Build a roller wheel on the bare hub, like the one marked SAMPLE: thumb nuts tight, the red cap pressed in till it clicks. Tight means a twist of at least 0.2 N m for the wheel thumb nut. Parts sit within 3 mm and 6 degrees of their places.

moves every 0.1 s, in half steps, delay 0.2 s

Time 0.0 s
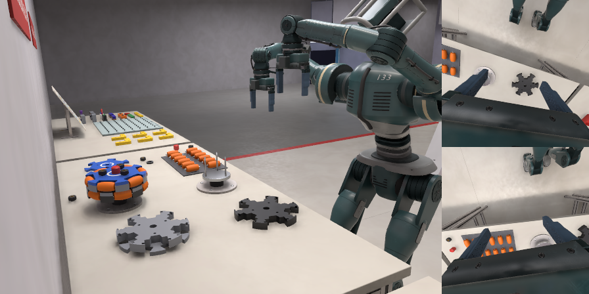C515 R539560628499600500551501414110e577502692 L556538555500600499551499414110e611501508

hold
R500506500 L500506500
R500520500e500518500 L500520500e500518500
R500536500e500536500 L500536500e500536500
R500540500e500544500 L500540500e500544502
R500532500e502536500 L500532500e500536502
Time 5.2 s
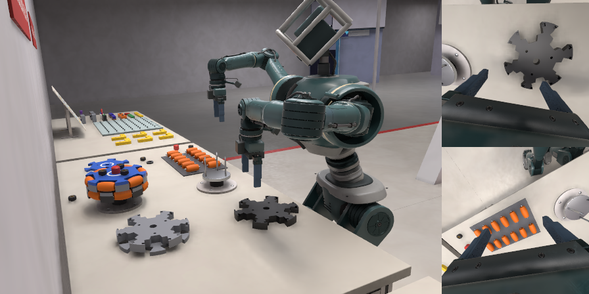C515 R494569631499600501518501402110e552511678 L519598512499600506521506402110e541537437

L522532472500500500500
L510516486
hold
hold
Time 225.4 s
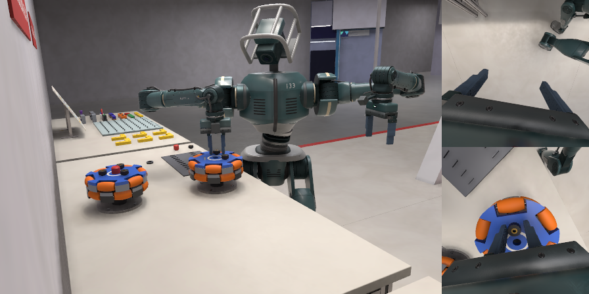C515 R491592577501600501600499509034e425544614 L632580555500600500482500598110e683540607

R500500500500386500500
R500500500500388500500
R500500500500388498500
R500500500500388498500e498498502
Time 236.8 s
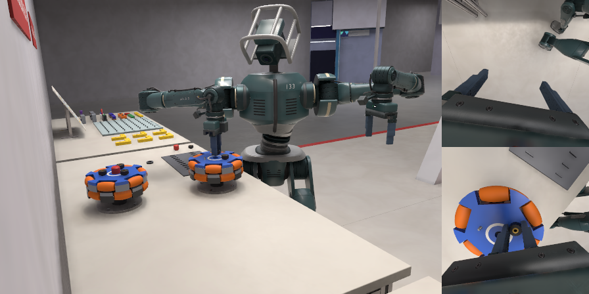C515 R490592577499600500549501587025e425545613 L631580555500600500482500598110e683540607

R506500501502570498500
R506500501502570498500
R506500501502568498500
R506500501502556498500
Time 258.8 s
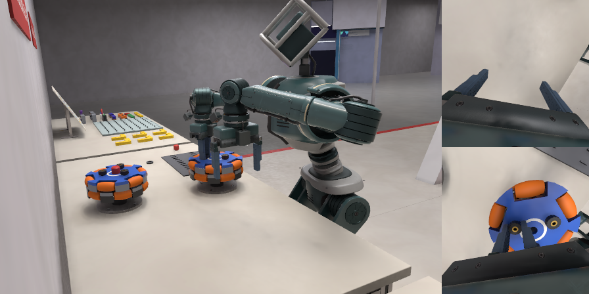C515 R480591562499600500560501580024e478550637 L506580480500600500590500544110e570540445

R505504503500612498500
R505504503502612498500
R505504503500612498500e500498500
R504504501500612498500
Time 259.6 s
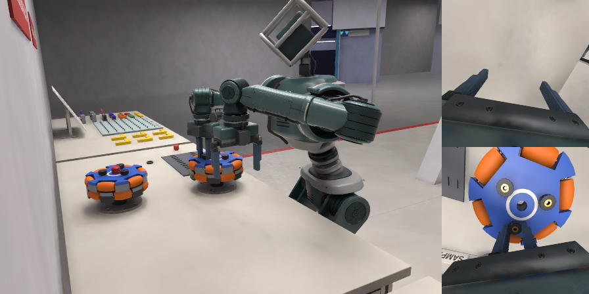C515 R479591562498600500577502436024e478549636 L506580480500600500590500544110e570540445

R506504499500612498500
R504504499500610498500
R504504499498610498500e498500502
R504504499498612498500
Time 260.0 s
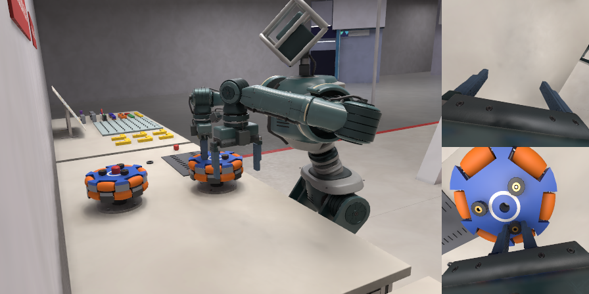C515 R479591563498600501506501400024e478549636 L506580480500600500590500544110e570540445

R504504499498612498500
R504504497498604498500
R504502497498568498500
hold
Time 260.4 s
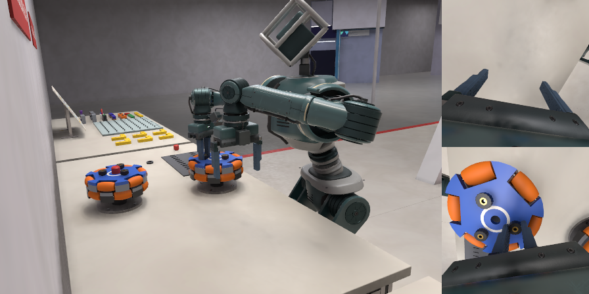C515 R479591563499600501432500427024e478548636 L506580480500600500590500544110e570540445

R502502498
hold
R500500500500500500500
hold
hold
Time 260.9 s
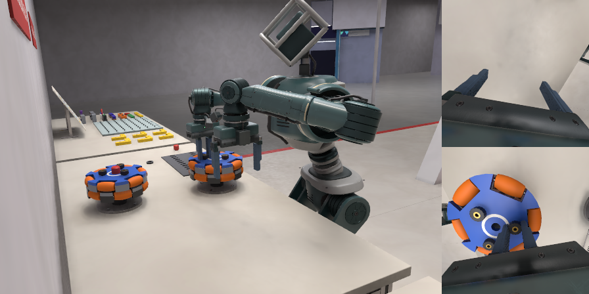C515 R479591563499600501414500450024e478549636 L506580480500600500590500544110e570540445

hold
R500500500500500500514
R500500500500500500510
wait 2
R500500500500498500500
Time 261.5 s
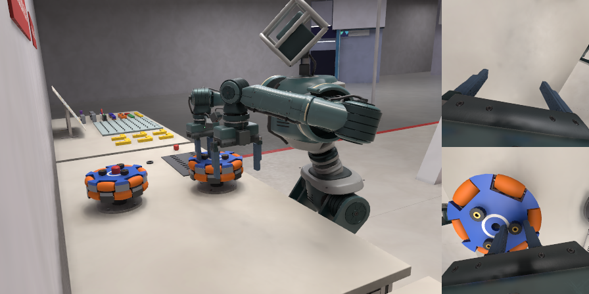C515 R479591563499600501414500450034e478549637 L506580480500600500590500544110e570540445

R502500498498466500500
R502502498498424500500
R502502498500402500500
R502502498500396500500
R502502498500394500500
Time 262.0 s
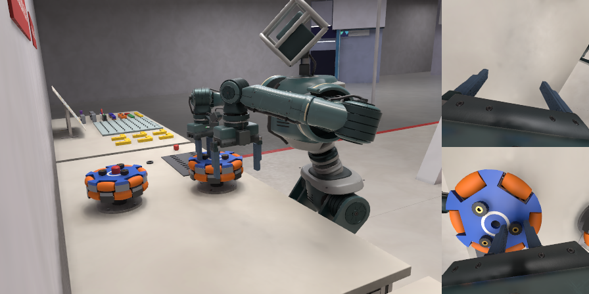C515 R480591563499600500430499429034e478549637 L506580480500600500590500544110e570540445

R502500500500394500500e500494498
R502500502500396500500
R500500502500396500500
R500500500500394500500
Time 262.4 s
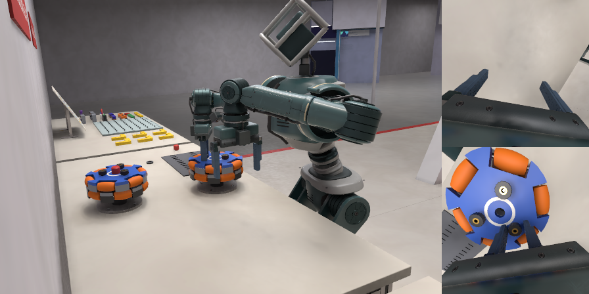C515 R480592562499600500499500400034e478550636 L506580480500600500590500544110e570540445

R500500500500394500500
R502500500500396500500
R500500502500396500500e500494500
R500500500500394502500
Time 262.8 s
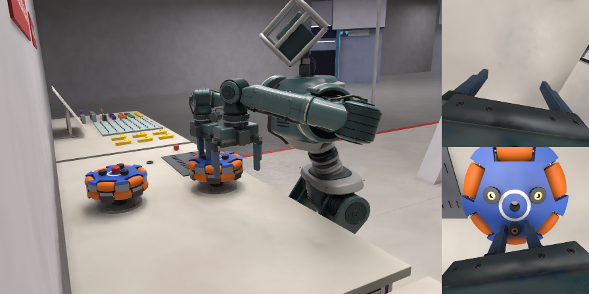C515 R480592562499600500569500428034e478550636 L506580480500600500590500544110e570540445

R500500500500394502500
R500502500500394500500
R500500500502396500500
R500500502500396500500
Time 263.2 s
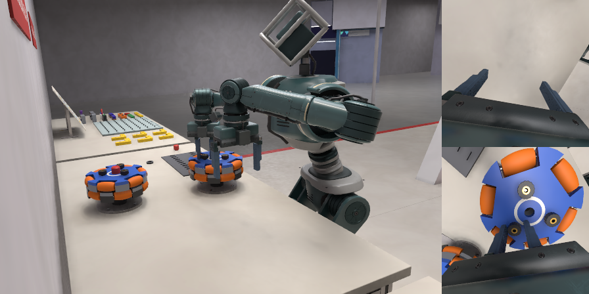C515 R480592563499600500600501496034e478550637 L506580480500600500590500544110e570540445

R500500500500394500500e500498500
R498502500500394500500
R500500500500396500500
R500500500500396500500
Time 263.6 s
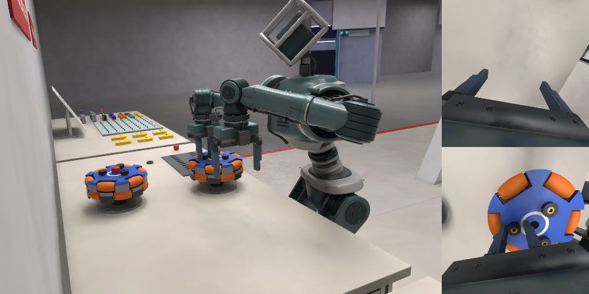C515 R480592563499600500574500567034e478550637 L506580480500600500590500544110e570540445

R500500500500394502500e500496500
R500500500500394500500
R500500500500396500500
R500500500500396500500
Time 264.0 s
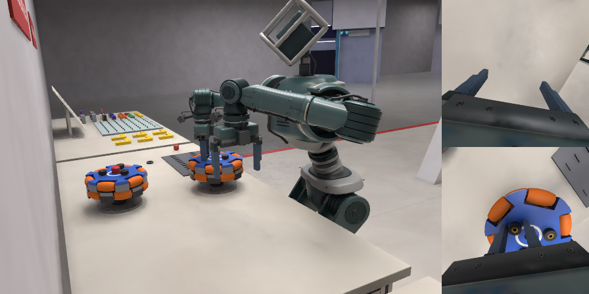C515 R480592563499600500507500600034e478550636 L506580480500600500590500544110e570539445

R500500500500394500500
R500500500500394500500e500498500
R498500500500398500500
R500500500500430500500
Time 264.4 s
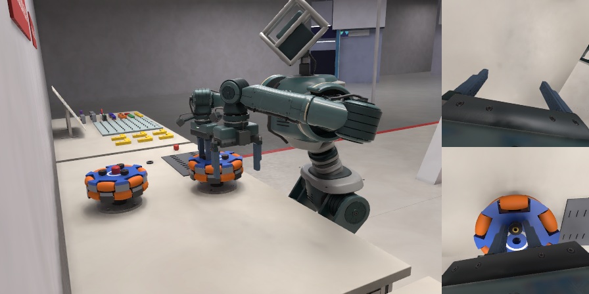C515 R480592563499600500435499576034e478550636 L506580480500600500590500544110e570539445

R500500500
R500500500500494500500
hold
hold
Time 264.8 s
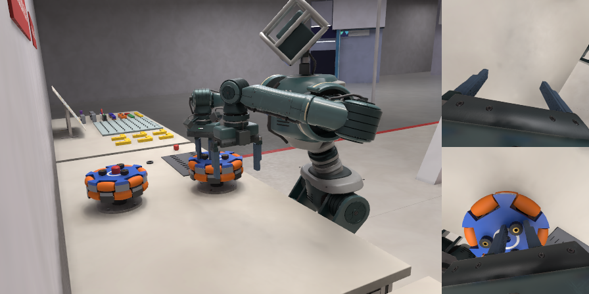C515 R480592563499600501406499535034e478550636 L506580480500600500590500544110e570539445

R500500500500502500466
hold
hold
hold
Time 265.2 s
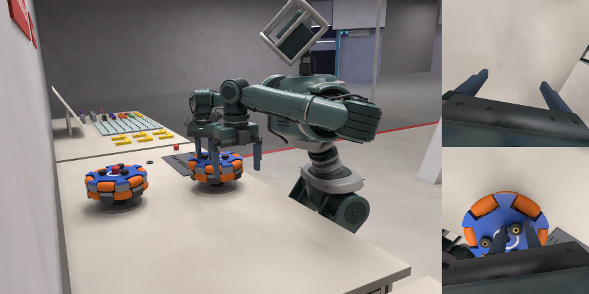C515 R480592563499600501406499535030e478550636 L506580480500600500590500544110e570539445

R502500500498502500500
R502500500498536500500
R502500500500580500500e500496500 Le502500500
R502500500500606500500
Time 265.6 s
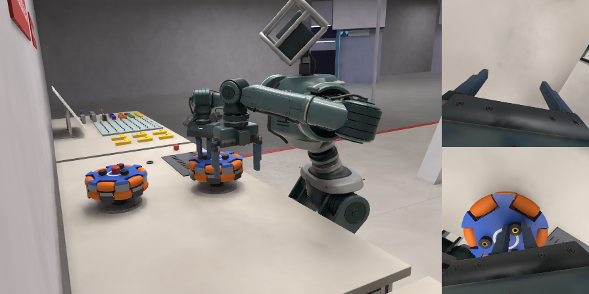C515 R480592563499600500408499538025e478550637 L506580480500600500590500544110e570539445

R502500500500614500500
R502500500500614500500
R502500500500612500500e500496498
R502500500500612500500
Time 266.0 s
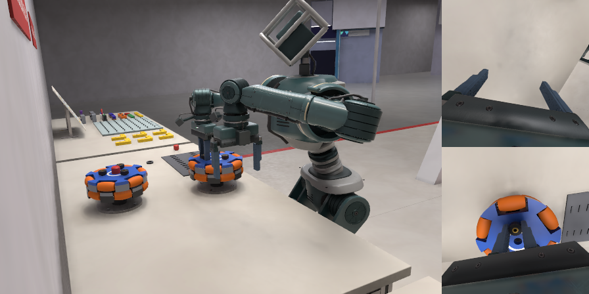C515 R480592563499600500460499592025e478550637 L506580480500600500590500544110e571539445

R502500500500614500500
R502500502498614500500
R502500502498614500500
R502500502500612500500e500498500
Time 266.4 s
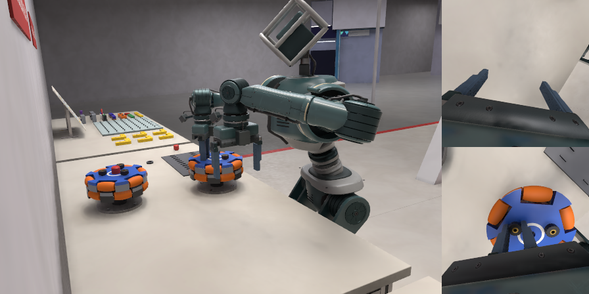C515 R480592563499600501541500591025e478550636 L506580480500600500590500544110e570540445

R502500502500612500500
R502500502500614500500
R502500502500614500500e499496504
R502500502500614500500
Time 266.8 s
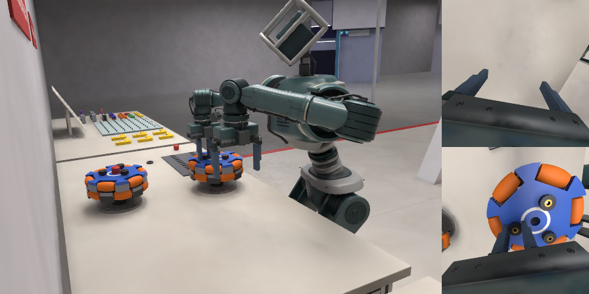C515 R480592562499600501595501532025e478550636 L506580480500600500590500544110e570539445

R502500502500614500500
R502500502500612500500
R504500501500612500500
R504500501500614500500
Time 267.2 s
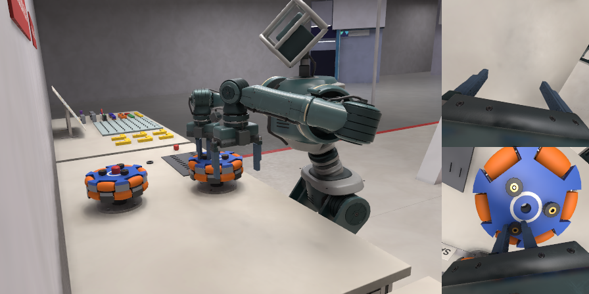C515 R479592562499600501587501451025e478550636 L506580480500600500590500544110e570540445

R504500501500614500500
R504500501500612500500e500498502
R504500501500612500500
R504500501500614500500
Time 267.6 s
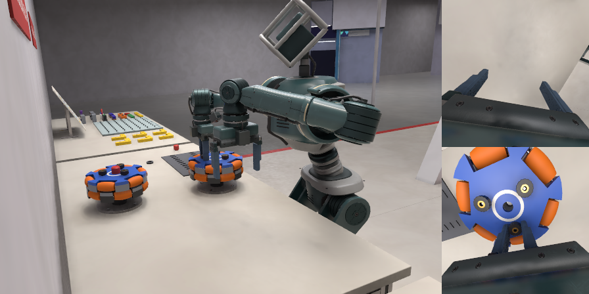C515 R479592563499600500523501403025e478550636 L506580480500600500590500544110e570540445

R504500501500614500500
R504500501500612500500e500498500
R504500499500610500500
R504500499500576500500
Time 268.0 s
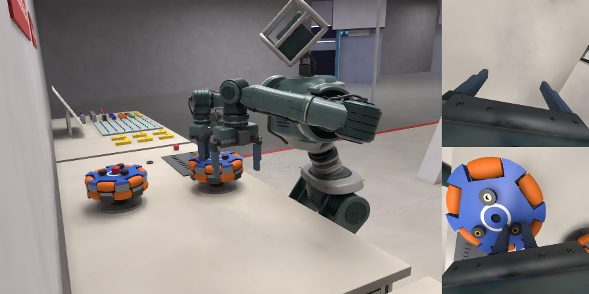C515 R479592563499600500444500417025e478550636 L506580480500600500590500544110e570539445

R504500499500532500500
hold
hold
R500500500500500500500
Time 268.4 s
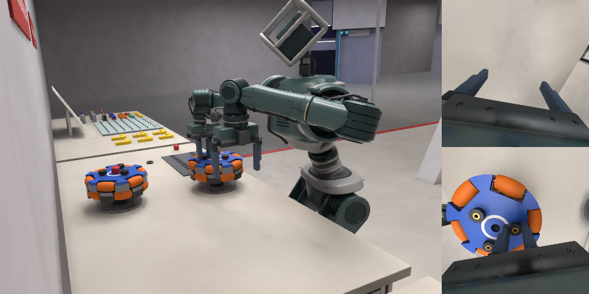C515 R479592563499600500413500450025e478550637 L506580480500600500590500544110e570539445

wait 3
R500500500500500500514
R500500500500500500509
R500500500500498500500
R502500500500470500500
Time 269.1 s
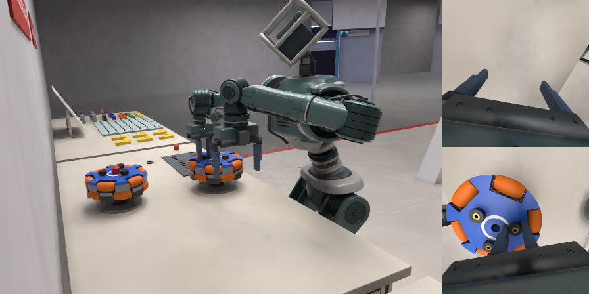C515 R479592563499600500413500450031e478550637 L506580480500600500590500544110e571539445

R502500500500430500500
R502500500500404500500
R502500500500396500500
R500500500500394500500
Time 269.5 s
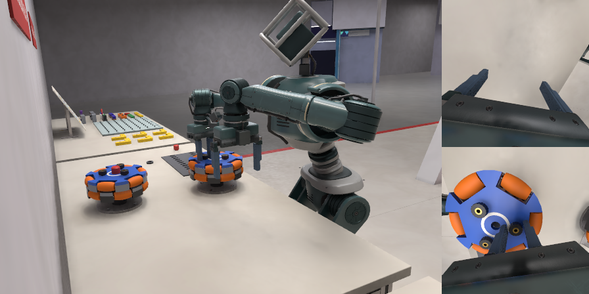C515 R480592563499600500428500431034e478551637 L506580480500600500590500544110e570539445

R500500500500394500500e500496500
R500500500500396500500
R500500500500396500500
R500500500500394500500
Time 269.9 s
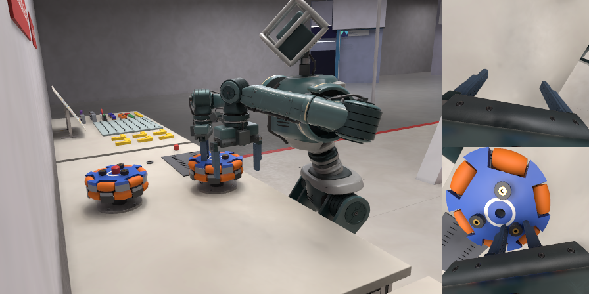C515 R480592563499600500496500400034e478551636 L506580480500600500590500544110e570539445

R500500500500394500500
R500500500500396500500e500496500
R500500500500396500500
R500500500500394500500
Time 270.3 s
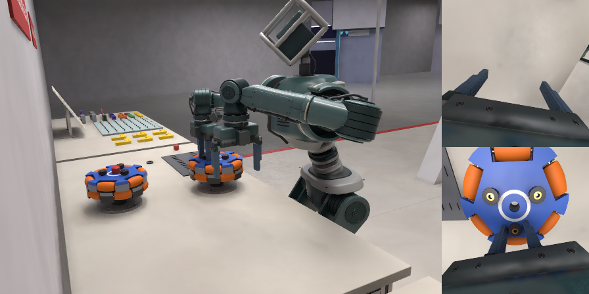C515 R480592563499600500567501425034e478551636 L506580480500600500590500544110e571539445

R500500500500394500500
R500500500500396500500
R500500500500396500500e500496500
R500500500500394500500
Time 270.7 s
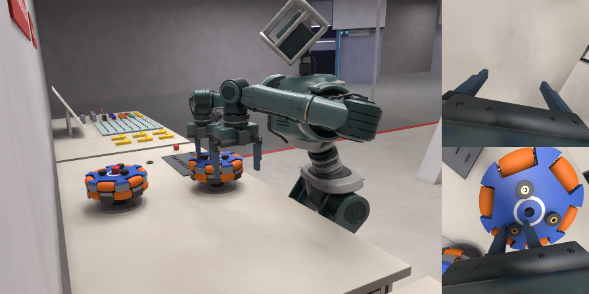C515 R480592563499600500600501493034e478551636 L506580480500600500590500544110e571539445

R498500500500394500500
R500500500500394500500
R500500500498396500500
R500500500498396500500
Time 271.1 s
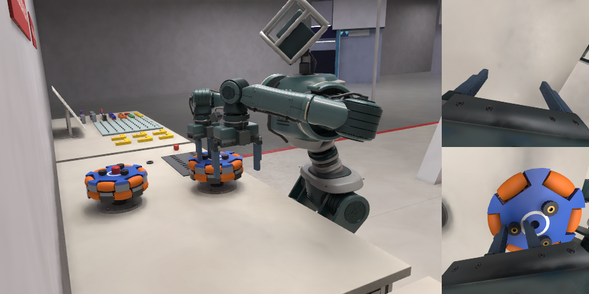C515 R480592563499600501576500565034e478550636 L506580480500600500590500544110e571539445

R500500500500394500500e499494504
R500500500500394502500
R500500500500396502500
R500498500500396500500
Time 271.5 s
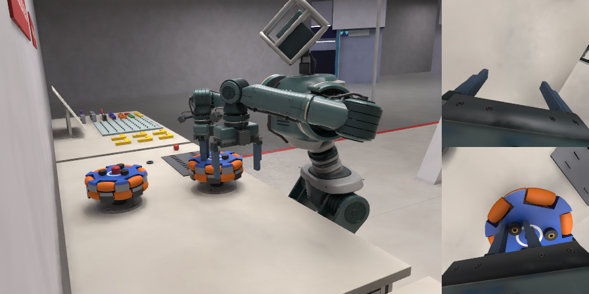C515 R480592563499600500510500600034e478550637 L506580480500600500590500544110e571539445

R500500500500394500500
R500500500500394500500e500496502
R500500500500396500500
R500502500500422500500
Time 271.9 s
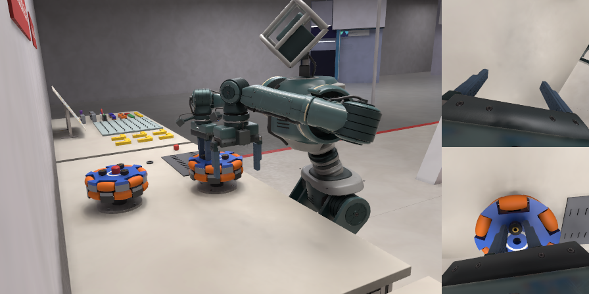C515 R480592563499600500438499578034e478551636 L506580480500600500590500544110e570540445

R500502500500462500500
hold
hold
R500500500500502500466
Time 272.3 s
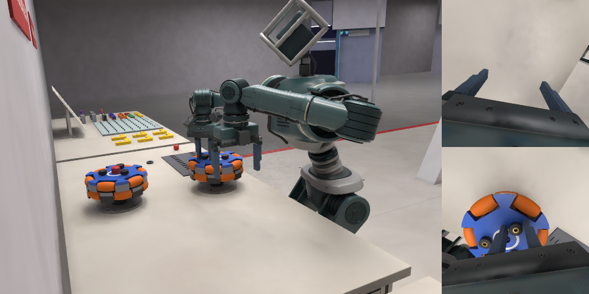C515 R480592563499600500406499534034e478550637 L506580480500600500590500544110e570539445

hold
hold
hold
hold
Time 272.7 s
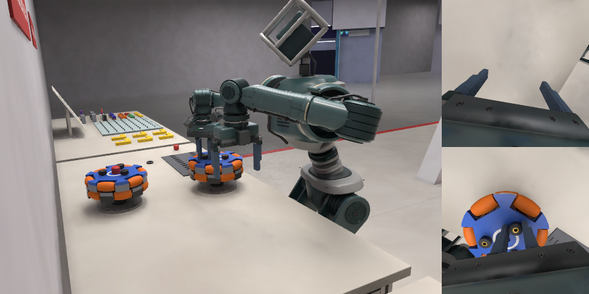C515 R480592563499600500406499534026e478550637 L506580480500600500590500544110e570539445

R502500500500526500500
R502500500500568500500
R502500500500596500500
R502500500500604500500e500494498
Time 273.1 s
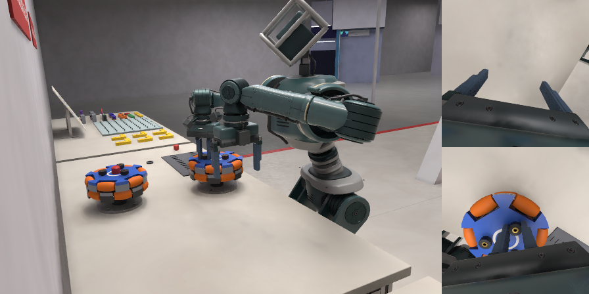C515 R480592563499600500409499541025e478550637 L506580480500600500590500544110e570539445

R502500500500606500500
R502500500500606500500
R502500500500606500500
R502500500500606500500
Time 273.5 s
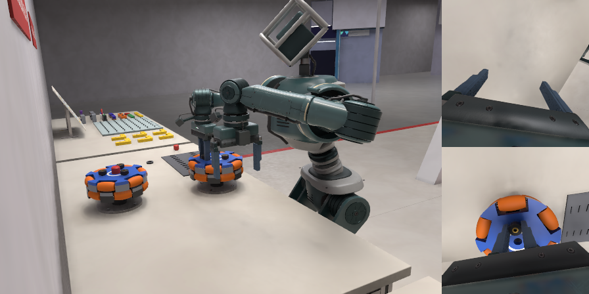C515 R480592563499600500459499591025e478550636 L506580480500600500590500544110e570540445

R502500500498606500500
R502500502498604500500e500498502
R502500502500604500500
R502500502500606500500
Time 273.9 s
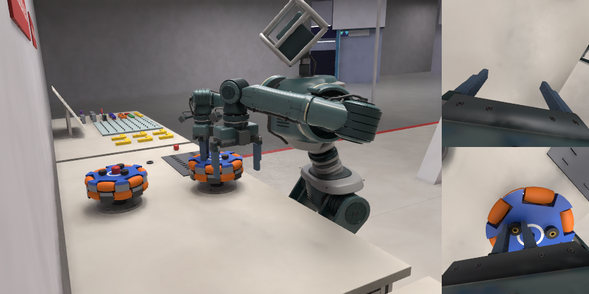C515 R480592563499600501535500594025e478551636 L506580480500600500590500544110e570540445

R502500502500606500500
R502500502500604500500e499496504
R502500502500606500500 Le500502500
R502500502500606500500
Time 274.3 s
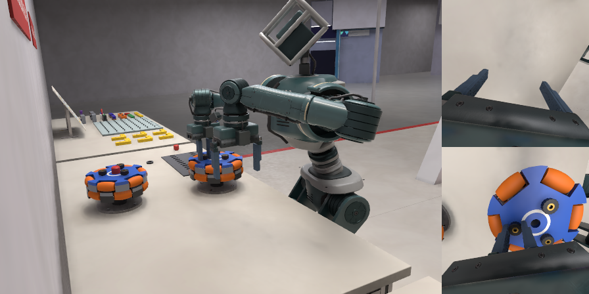C515 R480592562499600501590501543025e478551636 L506580480500600500590500544110e571539445

R502500502500604500500
R502500502500606500500
R502500502500606500500
R504500501500606500500
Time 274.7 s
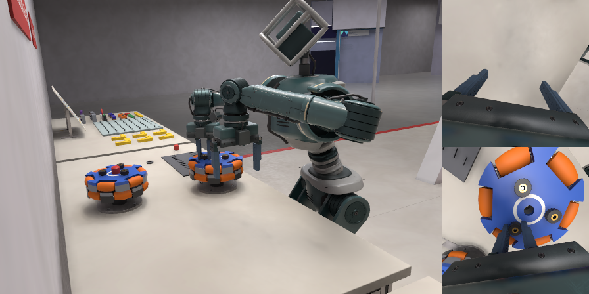C515 R479592562499600500595501468025e478549636 L506580480500600500590500544110e571539445

R504500501500604500500
R504500501500604500500
R504500501500606500500
R504500501500606500500
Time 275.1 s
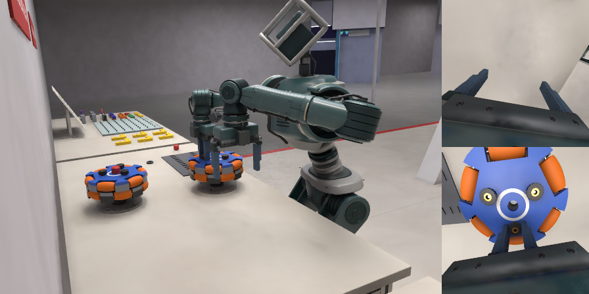C515 R479592563499600500545501411025e478550636 L506580480500600500590500544110e571539445

R504500501500604500500
R504500501500604500500e500498500
R504500501500606500500
R504500499500604500500
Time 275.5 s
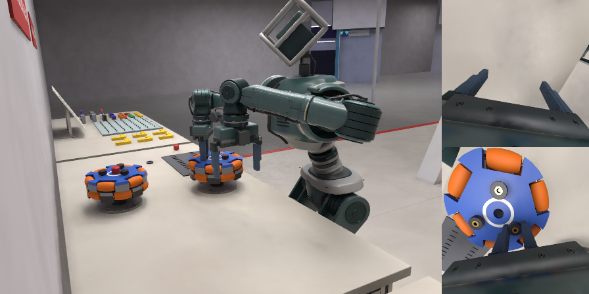C515 R479592563499600500470500404025e478551636 L506580480500600500590500544110e571539445

R504500499500578500500
R504500499500536500500
hold
R504500499500500500500
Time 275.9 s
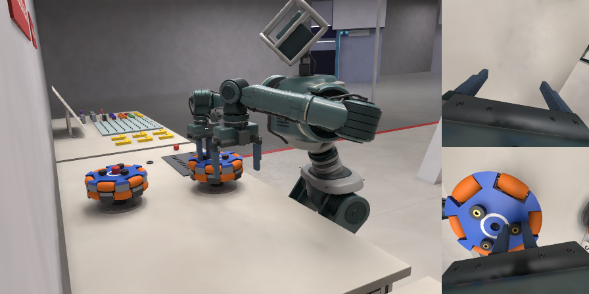C515 R479592563499600500416499446025e478551636 L506580480500600500590500544110e571539445

hold
R500500500500500500500
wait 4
R502500500500500500515
R500500500500500500509
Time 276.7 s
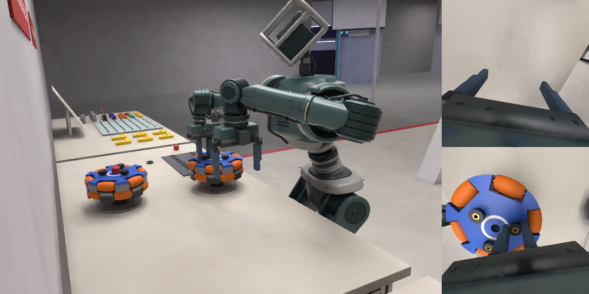C515 R479592563499600500413499450025e478551637 L506580480500600500590500544110e571539445

R500500500
hold
R500500500500478500500
R502500500500438500500
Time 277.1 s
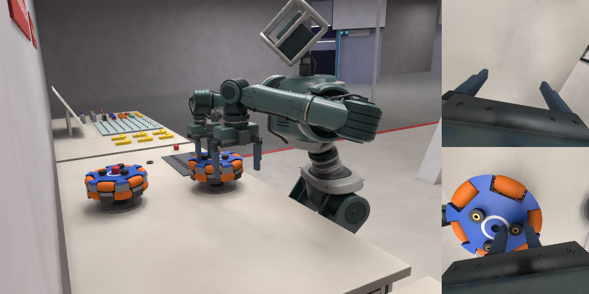C515 R480592563499600500413499450034e478551636 L506580480500600500590500544110e571539445

R502500500500406500500
R502500500500394500500
R500500500500392500500
R500500500500392500500e500492498
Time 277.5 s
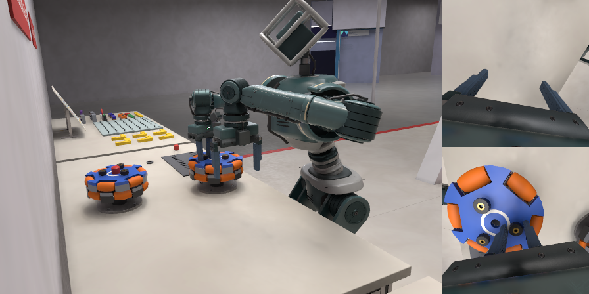C515 R480592563499600500439500421034e478552636 L506580480500600500590500544110e571539445

R500500500500394500500
R500500500500394500500
R500500500500392500500
R500500500500392500500
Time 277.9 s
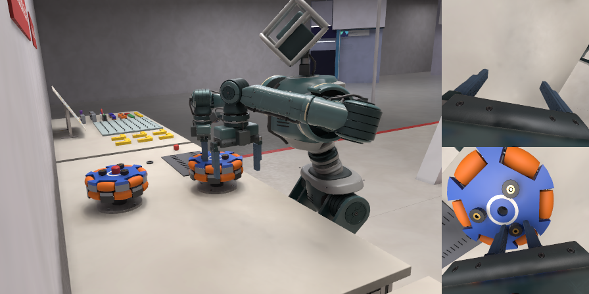C515 R480592563499600500513500401034e478551637 L506580480500600500590500544110e571539445

R500500500500392500500
R500500500500392500500e500496500
R500500500500394502500
R500500500500394502500
